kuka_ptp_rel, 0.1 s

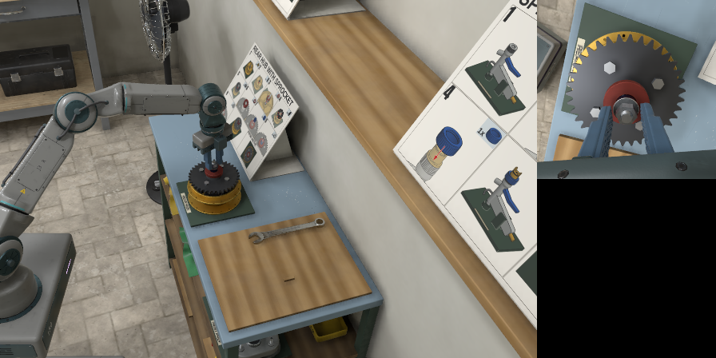R joints -62 53 -49 64 -141 -78 -113, 562 401 981, 1 2 -100, 75 66 2, 29. Torso joints 482. Base. Camera 639 -905 2067, 5 75 -66, 100 -3 4

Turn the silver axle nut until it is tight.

PTP_REL {A1 0.25, A2 0.03, A3 0.41, A4 -0.32, A5 -0.32, A6 -0.03, A7 -2.00}
